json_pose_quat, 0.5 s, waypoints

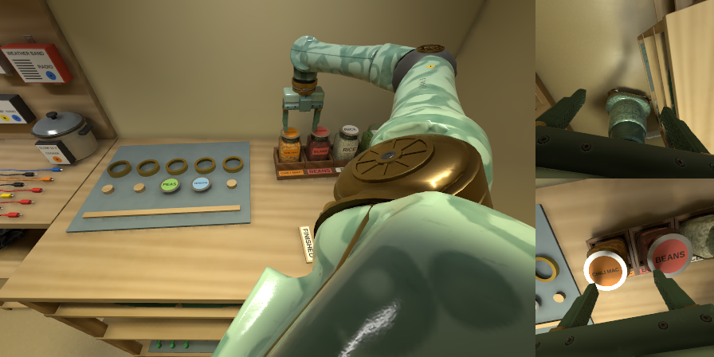R 327 -674 173, -1 0 -100, -82 -57 1, 82. L 570 149 186, -3 0 -100, 0 -100 0, 110. Base. Head -59 45. Camera 87 -71 580, 36 -61 -70, -86 -51 0
{"right": {"position": [0.327, -0.674, 0.173], "rotation": [0.004, 0.886, -0.463, -0.004], "gripper": 0.082}, "left": {"position": [0.570, 0.149, 0.186], "rotation": [0.002, -1.000, 0.000, 0.016], "gripper": 0.110}, "base": [0.000, 0.000, 0.000], "head": [-1.035, 0.779]}

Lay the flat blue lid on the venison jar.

{"right": {"position": [0.439, -0.546, 0.150], "rotation": [0.006, 0.884, -0.467, -0.004]}}
